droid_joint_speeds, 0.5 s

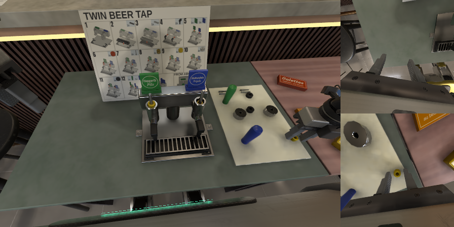R joints 100 105 -117 123 -102 77 -145, 261 -439 19, 0 0 -100, -27 -96 0, 34. L joints 95 72 -73 128 -75 106 -142, 321 274 210, 0 0 -100, -35 -94 0, 59. Torso joints 331. Base. Head -6 55. Camera 112 -8 427, 57 -6 -82, -10 -99 0

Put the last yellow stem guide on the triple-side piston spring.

[0.02, 0.02, 0.08, 0.04, 0.04, 0.09, 0.00, 0.84, 0.00, 0.00, 0.00, 0.00, 0.00, 0.00, 0.00, 0.46, 0.000, 0.000, 0.000, 0.000, 0.00, 0.00]
